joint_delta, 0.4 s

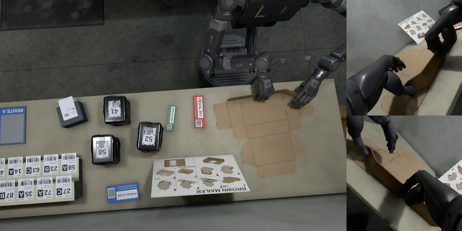R joints 40 14 -48 122 11 -98 41, 440 -12 45, 14 4 -99, 96 26 15, 0, tips 17 38 123, 21 50 125, 5 49 122, -12 46 121, -27 49 109. L joints 62 65 -75 123 33 -28 53, 471 137 67, 30 -37 -88, -77 45 -45, 61, tips 16 -8 124, 21 -84 126, 4 -85 125, -12 -85 122, -27 -87 109. Torso joints 267. Base. Camera 722 -518 1339, -15 1 -99, 7 100 0

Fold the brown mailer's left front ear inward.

R496500495496498503501501t503535481i497472484m500491495r501495498l500500500 L663387356377765569230499t499499500i500500500m500500500r500500500 B500500500
